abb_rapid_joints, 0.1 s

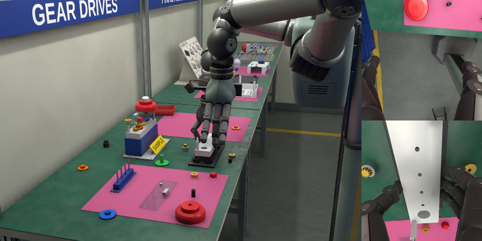R joints 104 7 -118 107 -60 6 9, 427 4 55, -1 1 -100, -100 1 1, 52, tips 0 -36 144, 23 33 147, 0 33 147, -23 33 147. L joints 22 125 -13 137 -73 30 -139, 301 433 261, 0 0 -100, 0 -100 0, 126, tips 0 76 145, 23 -103 129, 0 -74 147, -23 -103 129. Torso joints 718. Base. Camera 115 1469 642, 26 -91 -32, -96 -27 -1
T_ROB_R: MoveAbsJ [103.8,6.8,-118.2,107.4,-60.3,6.0,9.0], vmax, fine, tool0;
T_ROB_R: g_MoveTo 52.1;
T_ROB_R: Set_thumb [0.0,-36.4,144.5];
T_ROB_R: Set_index [23.0,33.3,146.6];
T_ROB_R: Set_middle [0.0,33.3,146.6];
T_ROB_R: Set_ring [-23.0,33.3,146.6];
T_ROB_L: MoveAbsJ [22.2,124.7,-13.5,137.3,-72.6,29.8,-139.0], vmax, fine, tool0;
T_ROB_L: g_MoveTo 126.1;
T_ROB_L: Set_thumb [0.0,75.5,145.0];
T_ROB_L: Set_index [23.0,-102.8,129.0];
T_ROB_L: Set_middle [0.0,-74.1,146.5];
T_ROB_L: Set_ring [-23.0,-102.8,129.0];
Set_torso [718.2];
Set_base [0.0,0.0,0.0];

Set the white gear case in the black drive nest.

T_ROB_R: MoveAbsJ [103.6,6.5,-118.4,107.1,-60.4,5.9,8.8], vmax, fine, tool0;
T_ROB_R: g_MoveTo 37.2;
T_ROB_R: Set_thumb [0.0,-8.2,136.5];
T_ROB_R: Set_index [23.0,19.2,143.6];
T_ROB_R: Set_middle [0.0,19.2,143.6];
T_ROB_R: Set_ring [-23.0,18.3,143.6];
T_ROB_L: Set_thumb [0.0,75.7,144.9];
T_ROB_L: Set_index [23.0,-102.9,129.3];
T_ROB_L: Set_ring [-23.0,-102.9,129.3];
